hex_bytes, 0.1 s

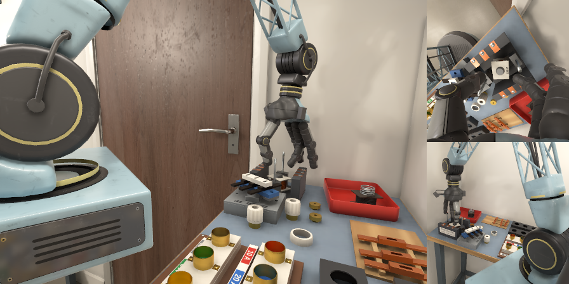R 191 161 659, -12 99 -3, 93 13 36, 58, tips 0 -38 176, 30 102 172, 0 43 178, -30 100 174. Camera 264, 0 17 99, 100 0 0

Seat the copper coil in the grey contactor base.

8168237A47EC8329B5A908008008008008008008007F1800800800800
